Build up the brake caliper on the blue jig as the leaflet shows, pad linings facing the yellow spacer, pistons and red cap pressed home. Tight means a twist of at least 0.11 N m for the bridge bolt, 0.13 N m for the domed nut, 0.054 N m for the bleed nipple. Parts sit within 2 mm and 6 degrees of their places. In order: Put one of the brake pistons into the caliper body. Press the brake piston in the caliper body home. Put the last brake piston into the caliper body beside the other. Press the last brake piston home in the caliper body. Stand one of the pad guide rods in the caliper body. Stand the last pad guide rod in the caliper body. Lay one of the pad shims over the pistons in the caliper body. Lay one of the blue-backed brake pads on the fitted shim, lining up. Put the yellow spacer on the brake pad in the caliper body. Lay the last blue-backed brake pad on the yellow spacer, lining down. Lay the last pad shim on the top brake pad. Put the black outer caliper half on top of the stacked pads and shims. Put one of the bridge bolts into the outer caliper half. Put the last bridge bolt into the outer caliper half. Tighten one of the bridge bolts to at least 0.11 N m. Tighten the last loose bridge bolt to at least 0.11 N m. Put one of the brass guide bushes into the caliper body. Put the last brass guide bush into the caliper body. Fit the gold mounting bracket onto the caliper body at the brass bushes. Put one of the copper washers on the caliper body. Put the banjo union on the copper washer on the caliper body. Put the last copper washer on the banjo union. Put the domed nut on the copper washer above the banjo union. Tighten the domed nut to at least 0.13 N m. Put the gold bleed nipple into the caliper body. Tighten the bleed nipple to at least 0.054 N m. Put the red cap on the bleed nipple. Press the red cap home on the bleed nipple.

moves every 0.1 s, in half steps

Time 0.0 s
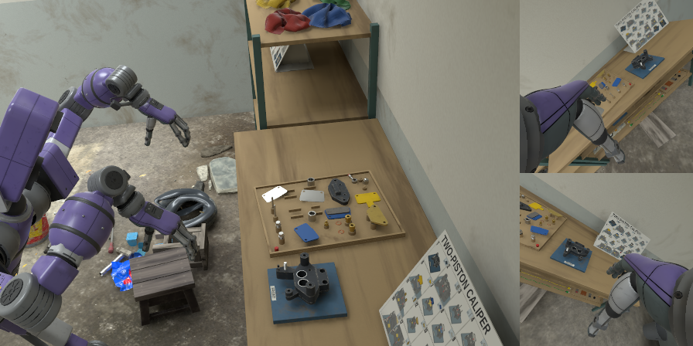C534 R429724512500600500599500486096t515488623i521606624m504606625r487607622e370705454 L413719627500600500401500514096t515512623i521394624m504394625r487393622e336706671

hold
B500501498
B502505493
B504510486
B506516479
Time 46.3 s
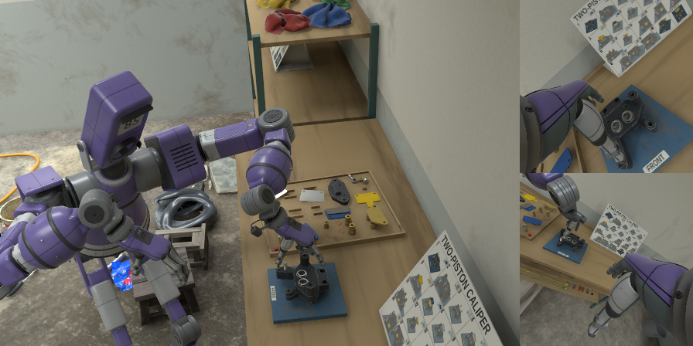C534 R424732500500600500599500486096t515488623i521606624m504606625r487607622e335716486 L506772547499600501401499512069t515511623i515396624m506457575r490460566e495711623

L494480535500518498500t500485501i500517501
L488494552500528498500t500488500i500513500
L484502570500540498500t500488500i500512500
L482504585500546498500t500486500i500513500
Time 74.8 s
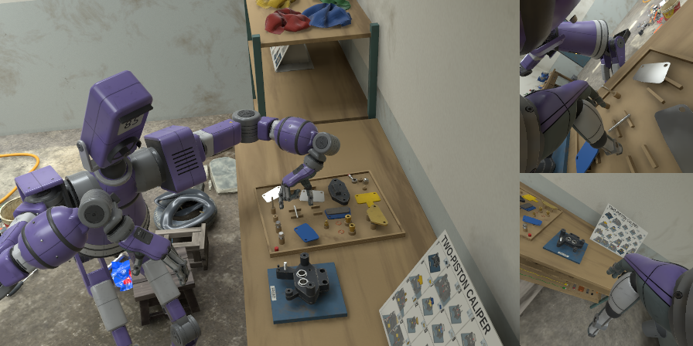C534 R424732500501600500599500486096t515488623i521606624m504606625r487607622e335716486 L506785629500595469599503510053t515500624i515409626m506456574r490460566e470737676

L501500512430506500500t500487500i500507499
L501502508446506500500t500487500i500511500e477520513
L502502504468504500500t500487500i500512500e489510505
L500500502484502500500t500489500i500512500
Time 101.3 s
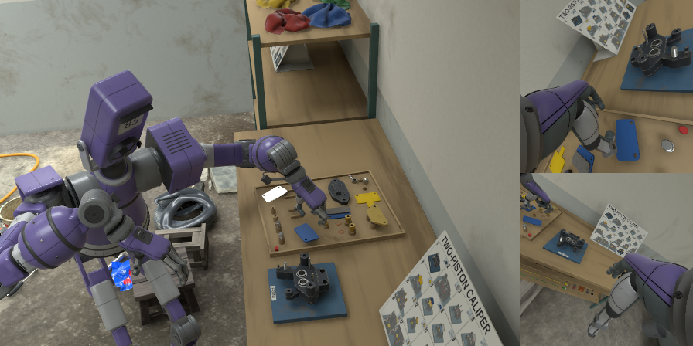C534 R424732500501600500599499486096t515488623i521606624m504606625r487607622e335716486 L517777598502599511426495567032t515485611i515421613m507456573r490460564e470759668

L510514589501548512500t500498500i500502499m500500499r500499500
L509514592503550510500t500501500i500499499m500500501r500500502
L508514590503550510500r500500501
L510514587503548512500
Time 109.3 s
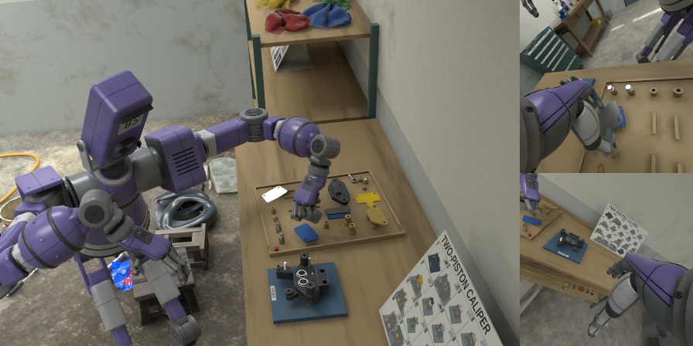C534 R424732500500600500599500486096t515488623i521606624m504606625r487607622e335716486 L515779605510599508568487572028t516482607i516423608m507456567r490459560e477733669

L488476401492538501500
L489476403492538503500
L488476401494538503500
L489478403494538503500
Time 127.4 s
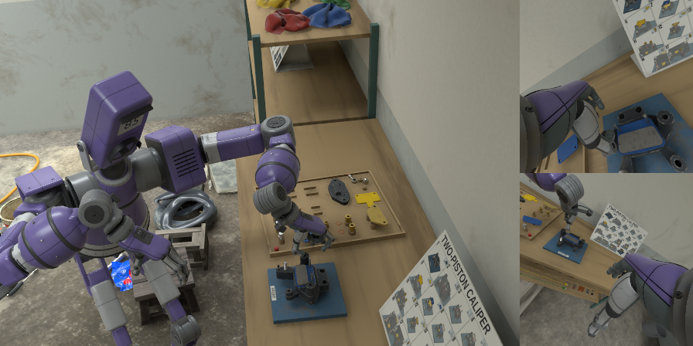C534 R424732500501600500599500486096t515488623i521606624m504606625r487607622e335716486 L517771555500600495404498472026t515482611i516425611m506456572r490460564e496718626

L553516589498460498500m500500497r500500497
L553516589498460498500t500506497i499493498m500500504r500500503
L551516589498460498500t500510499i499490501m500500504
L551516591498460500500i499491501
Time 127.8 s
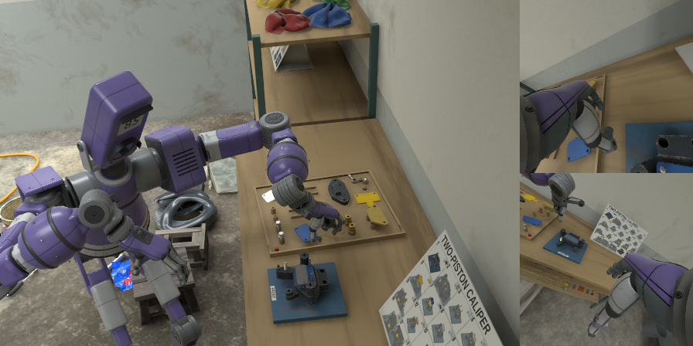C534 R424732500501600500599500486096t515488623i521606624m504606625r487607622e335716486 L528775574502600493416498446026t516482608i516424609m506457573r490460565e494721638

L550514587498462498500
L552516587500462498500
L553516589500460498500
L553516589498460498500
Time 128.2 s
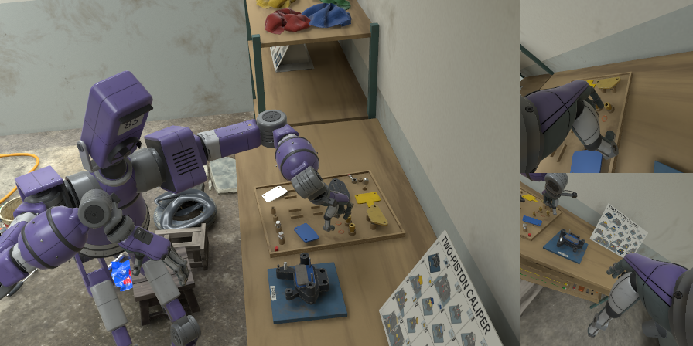C534 R424732500501600500599500486096t515488623i521606624m504606625r487607622e335716486 L538778592504600493434498425033t516486609i516420610m506456574r490460566e492724647

L553516589498460498500
L551516589500460498500
L551516589500460496500
L550516585500462496500
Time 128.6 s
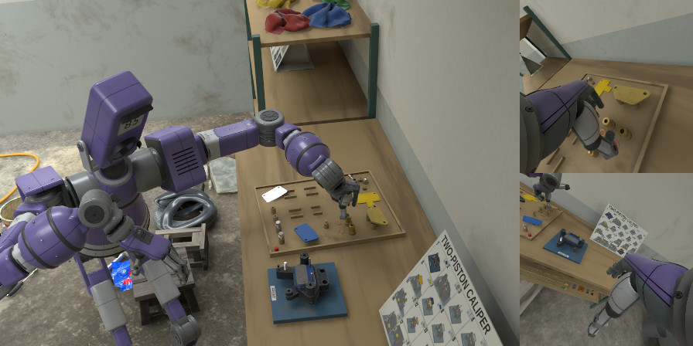C534 R424732500501600500599500486096t515488623i521606624m504606625r487607622e335716486 L549781611508599493458497409033t516486609i516420610m506456574r490460566e490726651

L553514589500460496500
L550514587500462496500
L553516589500460496500
L552516587500460496500
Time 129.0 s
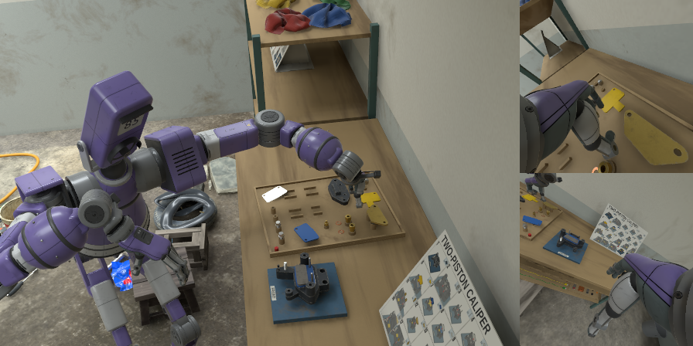C534 R424732500501600500599499486096t515488623i521606624m504606625r487607622e335716486 L560785630511599495485497401033t516486609i516420610m506456574r490460566e490726650

L548514581500464498500
L545514575500466498500
L535516556502474498500
L522522536502484498500
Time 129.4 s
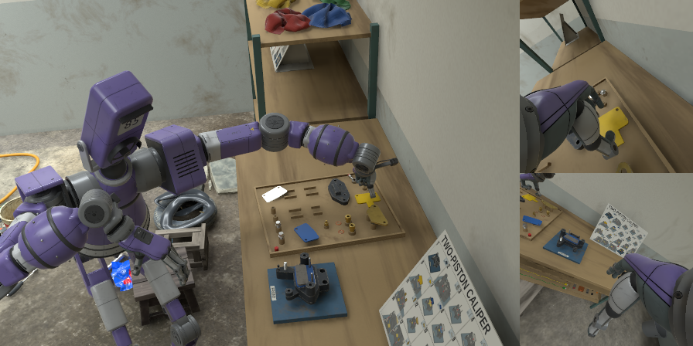C534 R424732500501600500599500486096t515488623i521606624m504606625r487607622e335716486 L569788645513599498509496400033t516486609i516420610m506456574r490460566e494726642

L512522519502492498500
L505516507
L502508500
L500504500
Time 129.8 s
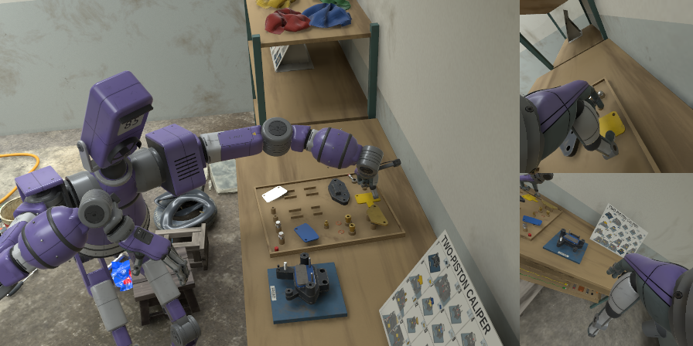C534 R424732500500600500599500486096t515488623i521606624m504606625r487607622e335716486 L571791647514599499513497401033t516486609i516420610m506456574r490460566e495727638

hold
L498502500
hold
L500500500
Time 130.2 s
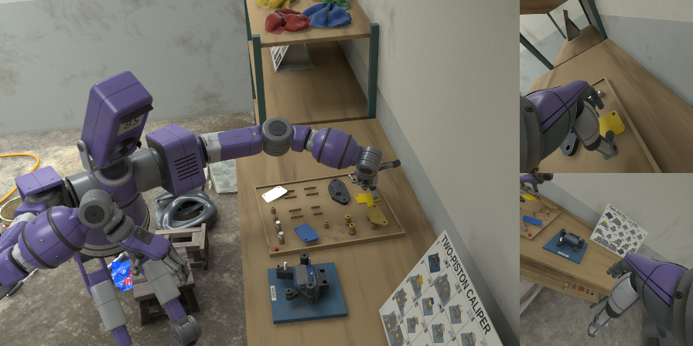C534 R424732500500600500599500486096t515488623i521606624m504606625r487607622e335716486 L570792647514599499513497401033t516486609i516420610m506456574r490460566e495727638

hold
hold
L500502500
L502514500
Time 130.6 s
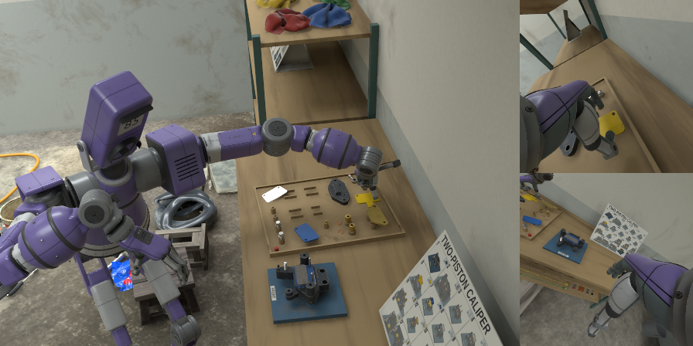C534 R424732500500600500599500486096t515488623i521606624m504606625r487607622e335716486 L571792647514599499513497401033t516486609i516420610m506456574r490460566e495727638

L506526497498498500500
L508532497
L506528497
L502516502
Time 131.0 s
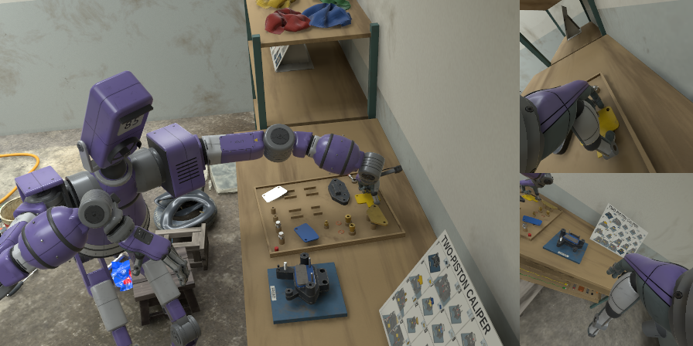C534 R424732500501600500599500486096t515488623i521606624m504606625r487607622e335716486 L572797647514599498513497401033t516486609i516420609m506456574r490460566e496730633

Lt499500500
hold
hold
L500506500t501495498i501505499
hold
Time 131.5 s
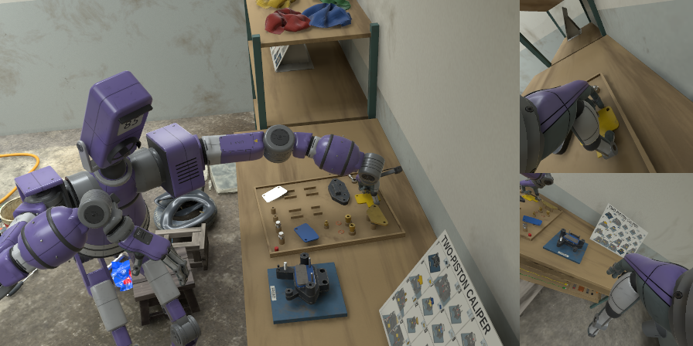C534 R424732500501600500599500486096t515488623i521606624m504606625r487607622e335716486 L572797647514599499513497401030t516484608i516422609m506456574r490460566e496730633

hold
Lt500500499i499500499
Lt500498499i500502499m500500499r500500499
Lt500496499i500503499m500500497r500500497
L500498500i500504499
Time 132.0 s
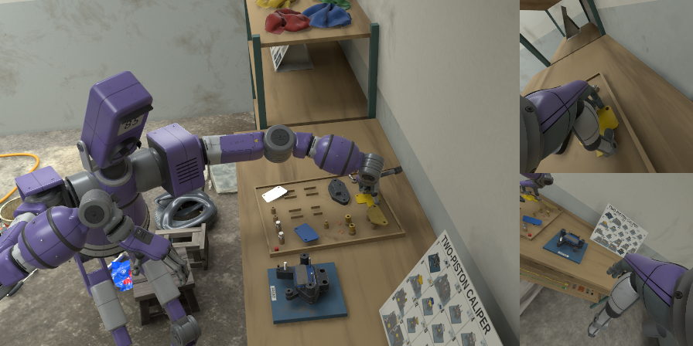C534 R424732500500600500599500486096t515488623i521606624m504606625r487607622e335716486 L572798647514599498513496401028t516483607i516423607m506456572r490460564e496731633

L498492500i500505499m500500497r500500497
L498480500t500496499m500500497r500500497
L498470502t500495499i501506499m500500497
L498470500m500500497r500500497
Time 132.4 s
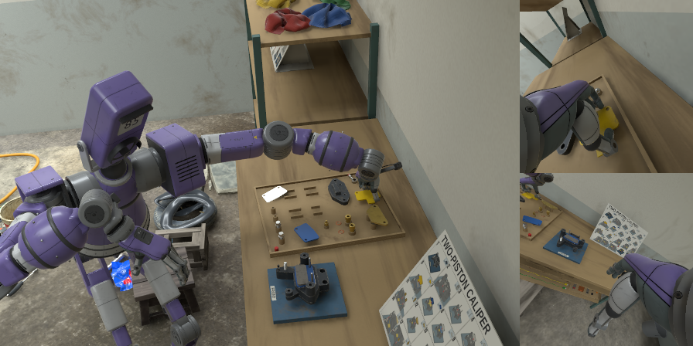C534 R424732500500600500599500486096t515488623i521606624m504606625r487607622e335716486 L571793647514599498513496401028t516482607i516423607m506456569r490460561e495729635

L498478500
L500488500m500500497r500499497
hold
hold
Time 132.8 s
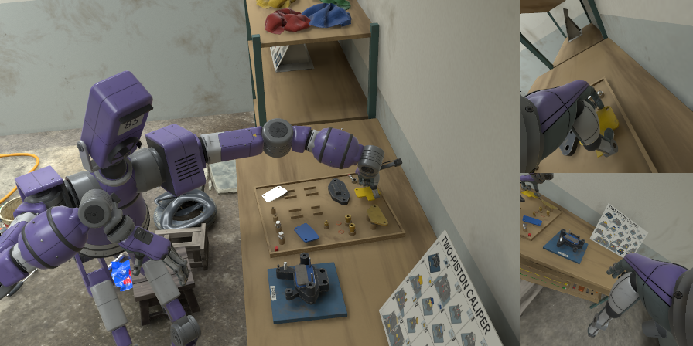C534 R424732500500600500599500486096t515488623i521606624m504606625r487607622e335716486 L571791647514599498513496401028t516482607i516423608m506456565r490459557e495727636

Lm500499497r500499498
hold
L500498500
hold
hold
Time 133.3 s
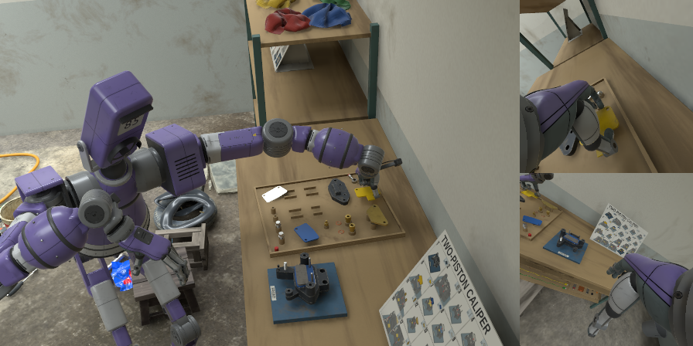C534 R424732500500600500599500486096t515488623i521606624m504606625r487607622e335716486 L571791647514599498513496401028t516482607i516423608m506455563r490458556e495727636

hold
L498480496500502500500t500493498i501508498r500499500
L495460489500504500500
L483458472500512500500
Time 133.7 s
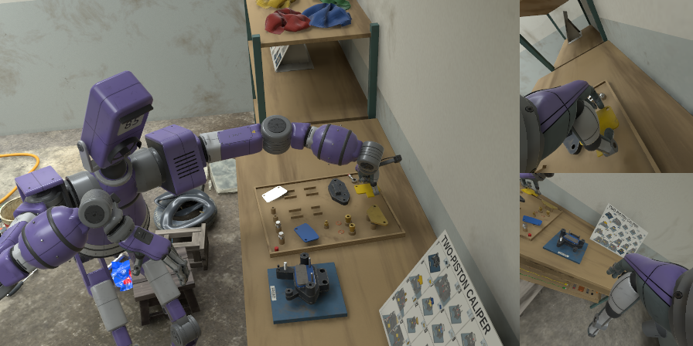C534 R424732500500600500599500486096t515488623i521606624m504606625r487607622e335716486 L571786646514599498511496401028t516482607i516423608m506455563r490457556e494726639

L473466455502520500500
L462478434502530500500
L455484421500536500500
L450488413500538500500
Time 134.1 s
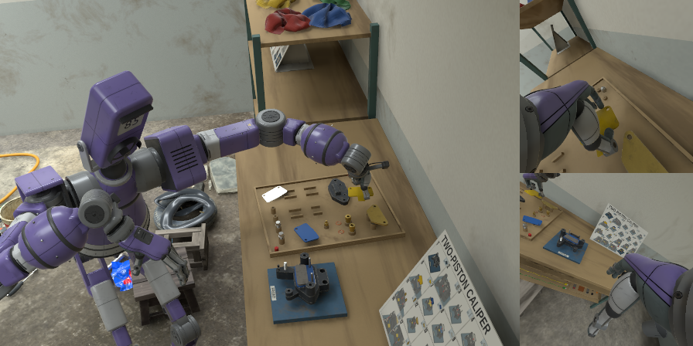C534 R424732500500600500599500486096t515488623i521606624m504606625r487607622e335716486 L563781632514599496489497401028t516482607i516423608m506455563r490457556e491725649

L447490409500538500500
L447490407500540502500
L447490409500540502500
L447490411500540502500
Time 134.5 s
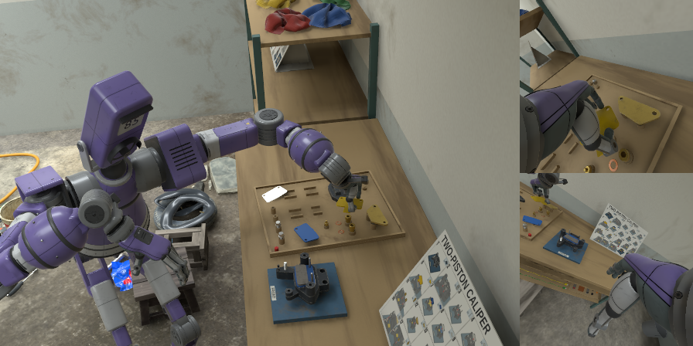C534 R424732500500600500599500486096t515488623i521606624m504606625r487607622e335716486 L552779613513599493462498407028t516482607i516423608m506455563r490457556e489726652

L447490409500540502500
L447488409500540502500
L449488411500538500500
L450488413500538500500
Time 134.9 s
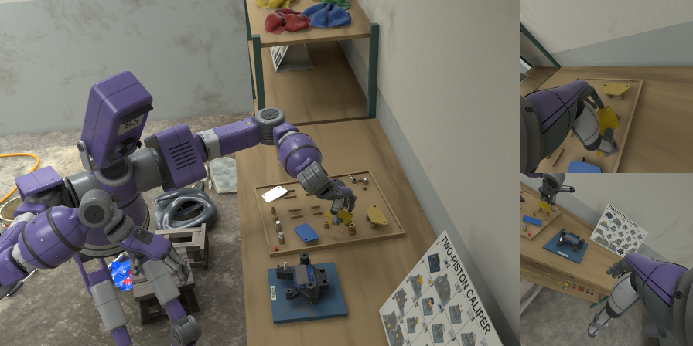C534 R424732500500600500599500486096t515488623i521606624m504606625r487607622e335716486 L541777594510599490438499422028t516482607i516423608m506455563r490457556e491724649

L449488409500540500500
L449488409500540500500
L449488409500540500500e514486460
L449488411500538502500
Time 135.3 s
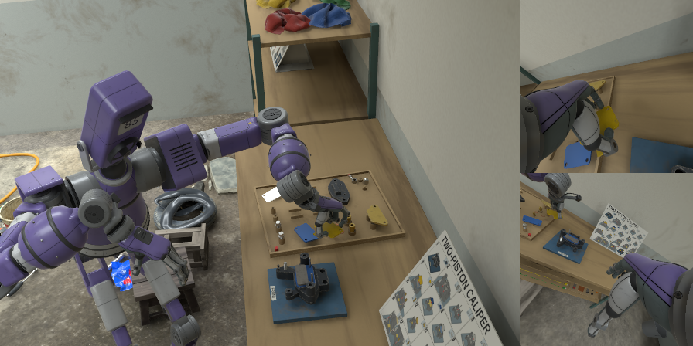C534 R424732500500600500599500486096t515488623i521606624m504606625r487607622e335716486 L530774575508599488418500442028t516482607i516423608m506455563r490457556e493719641

L449490411498538502500
L449488411498540500500
L447488411500540500500t498493498
L447488409500540500500
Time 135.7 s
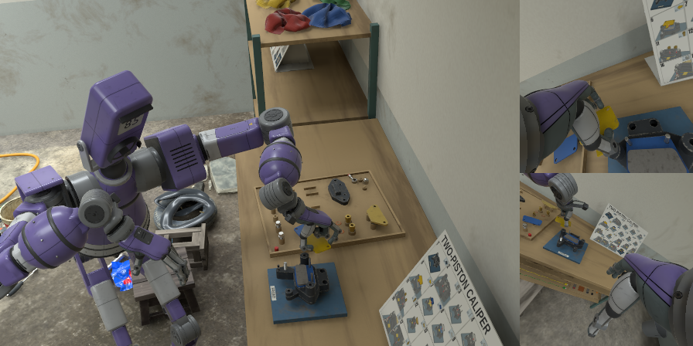C534 R424732500500600500599500486096t515488623i521606624m504606625r487607622e335716486 L519772557504599487406499467028t516482607i516423608m506455563r490457556e495715631

L449488411500538500500
L454490419498536500500
L460492430498530500500
L470502449498522500500
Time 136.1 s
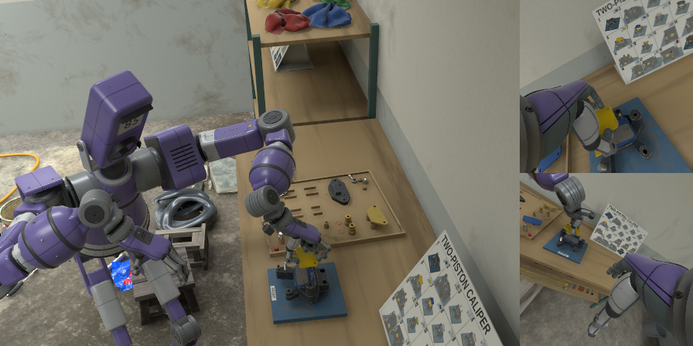C534 R424732500500600500599500486096t515488623i521606624m504606625r487607622e335716486 L510770541501599486400500490028t515482607i516423608m506455563r490457556e496710620

L482514468500514500500
L492516485500508500500
L497512494e502510496
L500506500e502510502
